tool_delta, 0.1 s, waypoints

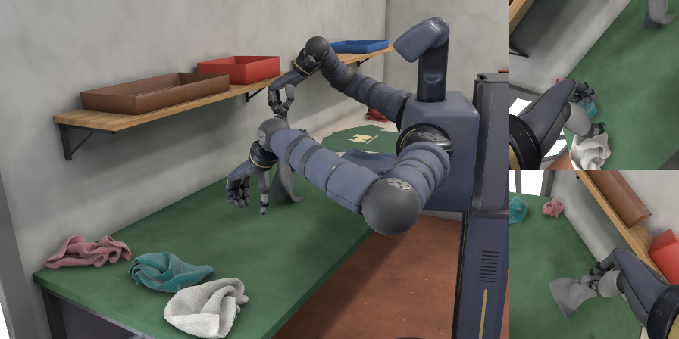R 64 319 1479, -5 100 1, -99 -5 13, 0, tips 14 39 124, 22 52 126, 5 50 126, -13 47 121, -28 49 110. L -27 454 1078, 0 100 0, 63 0 -77, 52, tips 15 -13 124, 21 -80 125, 4 -80 125, -13 -81 122, -27 -83 109. Base. Camera 647, -2 32 95, 100 5 0

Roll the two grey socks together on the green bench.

R504481462497500508500t507542474i495472485m500486492r500500500l500500500 L500500500500499499499t500500500i500500500m500501500r500500500l500500500 B500500500
